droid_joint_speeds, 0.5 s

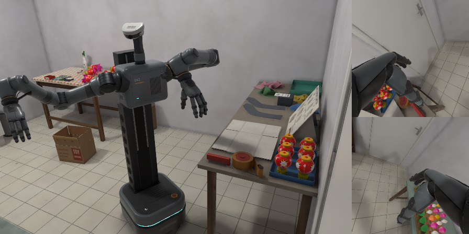R joints -42 57 78 102 92 -94 -27, 220 -685 313, 0 0 -100, 100 0 0, 96, tips 17 -13 122, 29 106 123, 6 107 125, -18 107 121. L joints 101 42 -69 79 -107 83 -120, 607 -38 372, 0 0 -100, -100 0 0, 96, tips 17 13 122, 29 -106 123, 6 -107 125, -18 -107 121. Torso joints 631. Base. Camera 1487 -666 820, -78 48 -40, 55 84 -5

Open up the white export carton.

[0.00, 0.00, 0.00, 0.00, 0.00, 0.00, 0.00, 0.00, 0.000, 0.000, 0.000, 0.000, 0.000, 0.000, 0.000, 0.000, 0.000, 0.000, 0.000, 0.000, 0.00, 0.00, 0.00, 0.00, 0.00, 0.00, 0.00, 0.00, 0.000, 0.000, 0.000, 0.000, 0.000, 0.000, 0.000, 0.000, 0.000, 0.000, 0.000, 0.000, 0.000, 0.000, 0.000, 0.540]
